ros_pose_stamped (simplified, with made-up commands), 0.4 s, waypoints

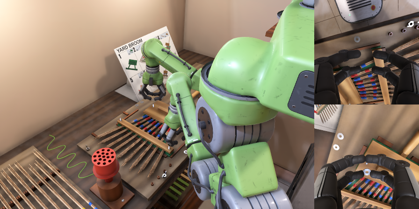R 582 -143 87, 1 0 -100, -87 -50 0, 0, tips 18 -8 130, 18 5 130, -18 14 130, -18 -13 131. L 337 9 84, 1 0 -100, 27 96 0, 21, tips 18 19 131, 18 -19 131, -18 -19 131, -18 19 131. Base. Camera -34 554 748, 52 -61 -60, -77 -64 -2
right_pose: {position: {x: 0.5824, y: -0.1429, z: 0.0869}, orientation: {x: -0.865, y: 0.502, z: -0.003, w: 0.001}}
right_gripper: {position: 0.0000}
right_thumb: {thumb_x: 0.0185, thumb_y: -0.0084, thumb_z: 0.1303}
right_index: {index_x: 0.0184, index_y: 0.0046, index_z: 0.1303}
right_middle: {middle_x: -0.0184, middle_y: 0.0139, middle_z: 0.1305}
right_ring: {ring_x: -0.0184, ring_y: -0.0133, ring_z: 0.1305}
left_pose: {position: {x: 0.3368, y: 0.0089, z: 0.0841}, orientation: {x: 0.135, y: 0.991, z: 0.000, w: 0.005}}
left_gripper: {position: 0.0213}
left_thumb: {thumb_x: 0.0185, thumb_y: 0.0188, thumb_z: 0.1309}
left_index: {index_x: 0.0184, index_y: -0.0186, index_z: 0.1306}
left_middle: {middle_x: -0.0184, middle_y: -0.0186, middle_z: 0.1306}
left_ring: {ring_x: -0.0184, ring_y: 0.0187, ring_z: 0.1308}
base: {forward: 0.0000, left: 0.0000, turn_left: 0.000}

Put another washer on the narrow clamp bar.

right_pose: {position: {x: 0.5821, y: -0.1425, z: 0.0861}, orientation: {x: -0.867, y: 0.498, z: -0.002, w: 0.001}}
right_thumb: {thumb_x: 0.0185, thumb_y: -0.0067, thumb_z: 0.1299}
right_index: {index_x: 0.0184, index_y: 0.0024, index_z: 0.1290}
right_middle: {middle_x: -0.0184, middle_y: 0.0109, middle_z: 0.1293}
right_ring: {ring_x: -0.0184, ring_y: -0.0103, ring_z: 0.1292}
left_pose: {position: {x: 0.2950, y: -0.0011, z: 0.0760}, orientation: {x: 0.172, y: 0.985, z: 0.001, w: 0.002}}
left_gripper: {position: 0.0216}
left_thumb: {thumb_x: 0.0184, thumb_y: 0.0186, thumb_z: 0.1311}
left_index: {index_x: 0.0184, index_y: -0.0189, index_z: 0.1308}
left_middle: {middle_x: -0.0184, middle_y: -0.0189, middle_z: 0.1308}
left_ring: {ring_x: -0.0184, ring_y: 0.0190, ring_z: 0.1309}
base: {forward: 0.0001, left: -0.0001, turn_left: 0.000}
